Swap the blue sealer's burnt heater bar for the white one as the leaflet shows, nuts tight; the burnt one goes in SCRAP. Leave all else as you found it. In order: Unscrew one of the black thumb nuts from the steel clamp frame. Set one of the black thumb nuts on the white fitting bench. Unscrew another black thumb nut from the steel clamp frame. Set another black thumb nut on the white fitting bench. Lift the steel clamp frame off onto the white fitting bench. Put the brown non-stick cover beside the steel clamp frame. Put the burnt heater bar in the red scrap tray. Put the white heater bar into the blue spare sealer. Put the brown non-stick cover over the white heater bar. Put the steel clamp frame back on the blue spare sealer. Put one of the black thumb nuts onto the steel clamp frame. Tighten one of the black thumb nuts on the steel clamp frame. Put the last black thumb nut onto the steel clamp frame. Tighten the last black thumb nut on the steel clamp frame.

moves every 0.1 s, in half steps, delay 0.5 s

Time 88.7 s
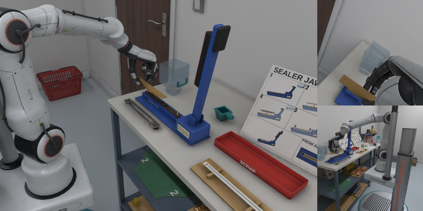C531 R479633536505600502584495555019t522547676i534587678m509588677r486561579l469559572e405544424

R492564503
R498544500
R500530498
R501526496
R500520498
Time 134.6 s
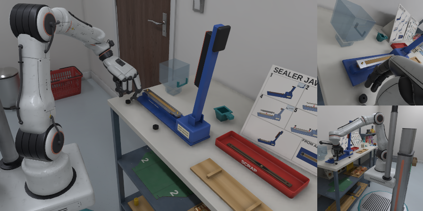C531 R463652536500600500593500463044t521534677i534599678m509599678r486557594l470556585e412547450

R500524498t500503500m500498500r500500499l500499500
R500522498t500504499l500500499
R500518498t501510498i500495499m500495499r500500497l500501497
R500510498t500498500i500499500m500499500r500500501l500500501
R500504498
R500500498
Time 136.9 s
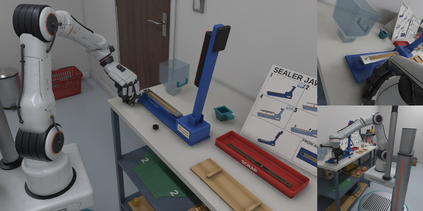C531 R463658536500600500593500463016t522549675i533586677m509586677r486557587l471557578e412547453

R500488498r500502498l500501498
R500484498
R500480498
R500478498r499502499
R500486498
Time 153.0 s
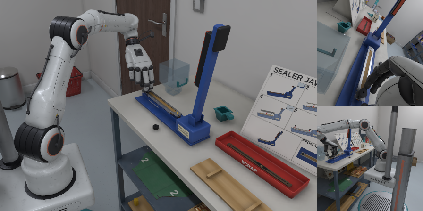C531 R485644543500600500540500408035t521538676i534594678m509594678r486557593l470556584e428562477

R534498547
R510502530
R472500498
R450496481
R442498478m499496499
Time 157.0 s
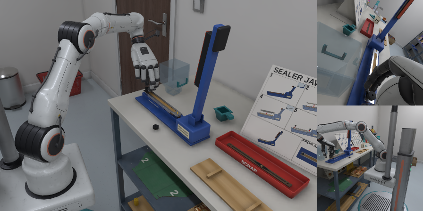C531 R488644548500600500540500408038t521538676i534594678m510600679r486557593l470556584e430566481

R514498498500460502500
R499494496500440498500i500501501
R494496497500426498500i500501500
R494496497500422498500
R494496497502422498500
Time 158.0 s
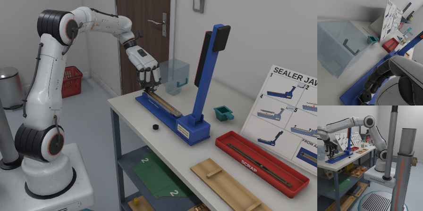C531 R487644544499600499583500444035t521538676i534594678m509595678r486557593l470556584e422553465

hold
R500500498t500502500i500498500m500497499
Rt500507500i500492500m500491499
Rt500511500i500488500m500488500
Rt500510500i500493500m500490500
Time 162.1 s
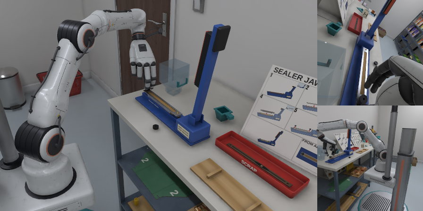C531 R487639542500600500527500404037t521537677i534595678m509596678r486557591l469556582e431564479

R510496423498464498500
R512498423498466498500
R512498421498466498500
R512498423498466498500
R510498421498466498500
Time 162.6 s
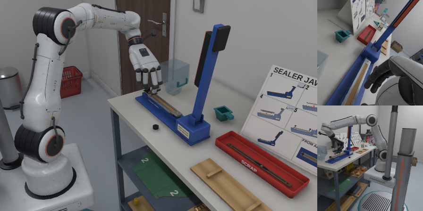C531 R490637523499600500555501417037t521537677i534595678m509596678r486557594l470555585e422550457

R512506423498466500500
R511518427500468500500
R509542443500476498500
R505560464498484498500
R502558484
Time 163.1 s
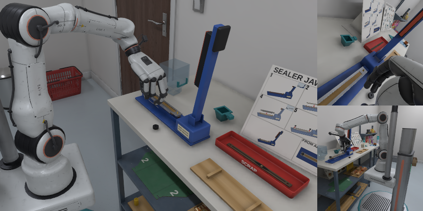C531 R494637502500600500580500440037t521537677i534595678m509596678r486557594l470555585e411544434

R503542494
R502522498500500498500
hold
hold
hold
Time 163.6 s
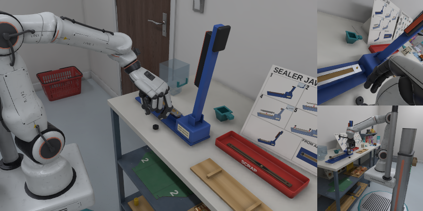C531 R496646486499600500593501463037t521537677i534595678m509596678r486557594l470555585e401544420

hold
hold
hold
hold
hold
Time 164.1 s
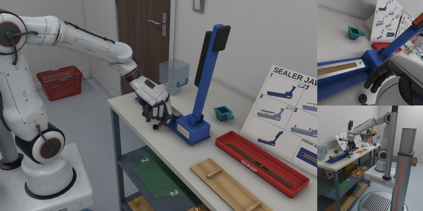C531 R496651486500600500593500463037t521537677i534595678m509596678r486557594l470555585e402544422

R502512498
R502524498
R500528500
R498522500
R498518498
R500512498
hold
Rt501500500
hold
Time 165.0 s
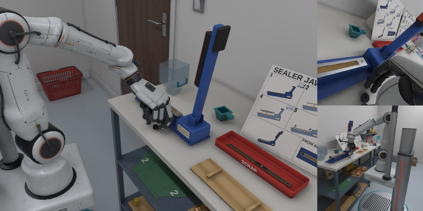C531 R497656486500600500593500463037t521537677i534595678m509596678r486557594l470555585e404544424

hold
Rt501506500i500494500m500494500
Rt501511500i500488500m500489500
R500500498t501512500i500492500m500489500
Rt501507499i499497499m500497499r500500499l500500499
Rt501512496i499494498m500495497r500500496l500500496
Rt501517494i499491497m500493496l501500496
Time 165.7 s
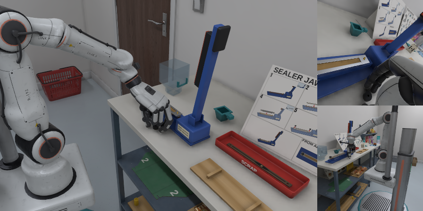C531 R497658486500600500593500463037t521537677i534595678m509596678r486557594l470555585e405544425

R500498500r500500496l501501496
R500492500t501513496r499500496l501501496
R500488498m499492497r499500496
R500484498r500501496l500501497
R500480500r500501496l500501497
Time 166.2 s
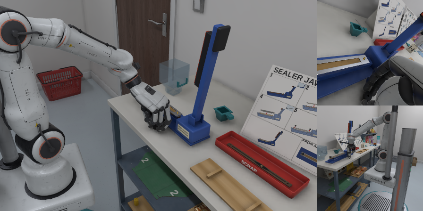C531 R497658486500600500593500463017t522548676i534586678m509586677r486557592l470555583e404544425

R500478500
R500486498t501514496i498492498m500493498r500501497l500501497
hold
Rr499502498l500501498
hold
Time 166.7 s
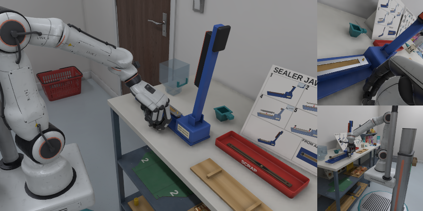C531 R497656486500600500593500463015t522549676i534585678m508585677r486557585l470557577e404544424

R498496500r499502498l500501499
R498480498
R502460498
R514440504
R529434512
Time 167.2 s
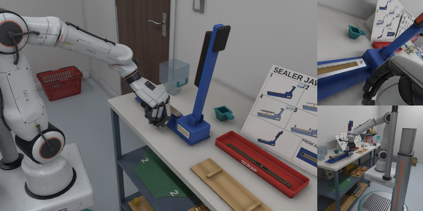C531 R497653486500600500593500463015t522549676i534584678m509585678r486559581l469559573e403544423

R555450523
R577474532
R582492535
R573502529
R548514518
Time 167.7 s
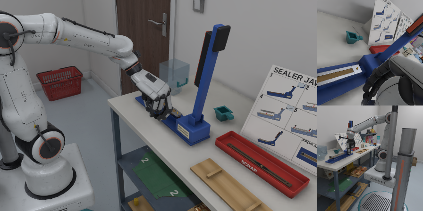C531 R499643487500600500593500463015t521549676i534584678m509585678r485560579l469560572e401544421

R523522507
R506516501
hold
hold
hold
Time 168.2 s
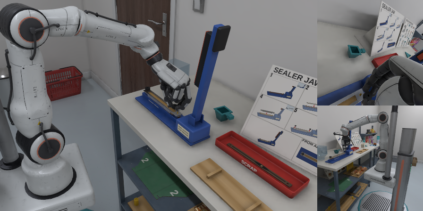C531 R517639495499600500593501463015t522549676i534584678m509585678r485560579l469560572e413544433

hold
R500502500
R500506500
R498508500
R498508498
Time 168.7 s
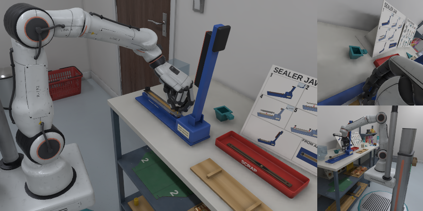C531 R519642495500600500593500463015t521549676i534584678m509585678r485560579l469560572e415544435

R500506498
R500506498500504500500
R498504498500518500500
R500500498500532500500
R500502500500548500500
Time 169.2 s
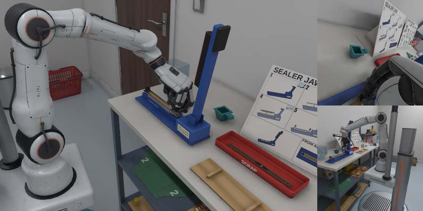C531 R519643496500600500593500463015t521549676i534584678m509585678r485560579l469560572e416544435

R500502500500560500500
R500500500500564502500
R500500500500562502500
R500502500500554502500
R500502498500542502500
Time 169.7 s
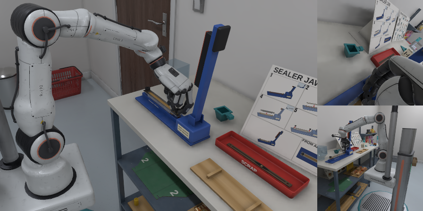C531 R519644495500600500585500448015t521548676i534584678m509585677r485560579l469560572e418545438

R500500498500524502500
hold
hold
R498496498
R498492498
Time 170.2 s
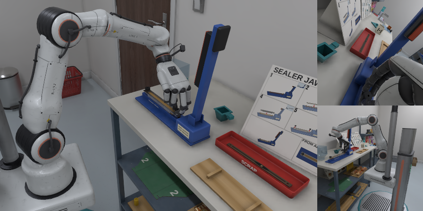C531 R520644496501600500546500411015t521548676i534584678m509585678r485560579l469560572e429550450

hold
hold
Rt501510497i499494498m500495497
Rt500503499i500498499m500498499
Rt500499500i500501500m500501500
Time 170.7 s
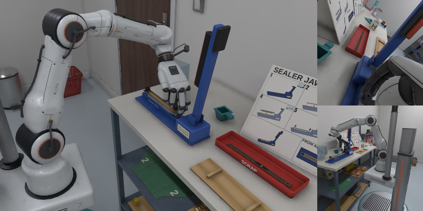C531 R520644496500600500540500408015t521548676i534584678m509585678r485560579l469560572e432551453

Rt500499500i500501500m500501500
Rt500499500i500502500m500502500
Rt500498500i500502500m500502500
Rt500494500i500506500m500505500r500499502l500499502
Rt501493500i500508500m500507500r501496504
Rm500505500r500498508l501497507
Rr500499506l502496506
R504498502r500500504l501498507
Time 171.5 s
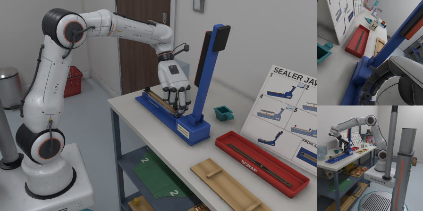C531 R520643496500600500540500408020t521546676i534587678m509588678r485560579l469560572e432551453

R524500521r500500503l501500505
R540504537r500500503
R511504522r500500503l501500503
R472500496r500500503
R448496479r500500503
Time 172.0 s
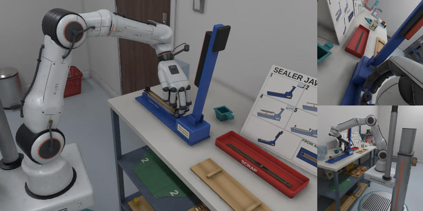C531 R520643496500600500540500408035t521539676i534595678m509594678r486557588l469555579e432551453

R443498477
R446498479m499493498
R457500476i498496499m500497499
R505500480i498492499m500499500
R556498491m500501500
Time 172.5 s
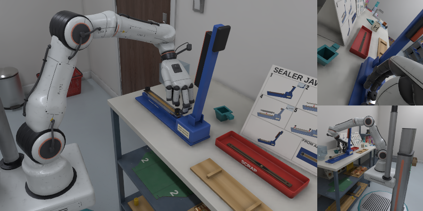C531 R521644500500600500540500408038t521539676i534595678m510600679r486557593l470555585e435553456

R572498521i500499500
R555500545i500501500
R510500532
R470498500
R448496479m500499500
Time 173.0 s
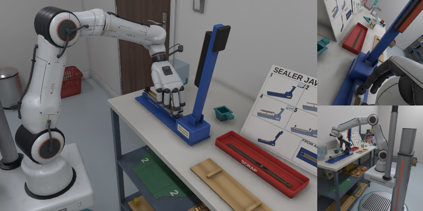C531 R514644495501600500540500408035t521539676i534595678m509594678r486557594l470555585e428549450

R441498476
R445498477m500493498
R457500476
R504500482i499493498m500499500
R556498491i499495499m500501500
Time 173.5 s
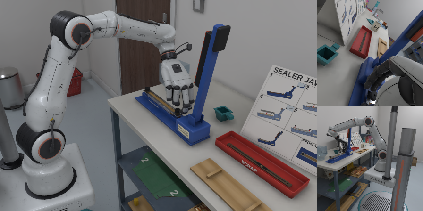C531 R521644500500600500540500408038t521539676i534594678m509601679r486557594l470555585e435553457

R572498521i500499500
R553500545m500501500
R508500531i500501500
R470498500
R448496479
